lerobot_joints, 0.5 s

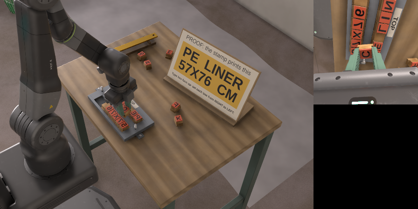R joints -12 22 125 -3 30 -89, 357 -8 79, 7 -2 -100, 97 25 6, 26. Torso joints 429. Base. Camera -72 -790 1114, 39 53 -75, 81 -59 0
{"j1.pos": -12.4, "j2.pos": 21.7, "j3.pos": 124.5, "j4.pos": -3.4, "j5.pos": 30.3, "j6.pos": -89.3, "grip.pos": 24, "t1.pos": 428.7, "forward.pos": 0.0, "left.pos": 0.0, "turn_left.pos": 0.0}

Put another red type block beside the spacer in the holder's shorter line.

{"j1.pos": -37.5, "j2.pos": 22.2, "j3.pos": 127.5, "j4.pos": -9.6, "j5.pos": 25.4, "j6.pos": -44.9, "grip.pos": 12, "t1.pos": 428.7, "forward.pos": 0.0, "left.pos": 0.1, "turn_left.pos": 0.0}
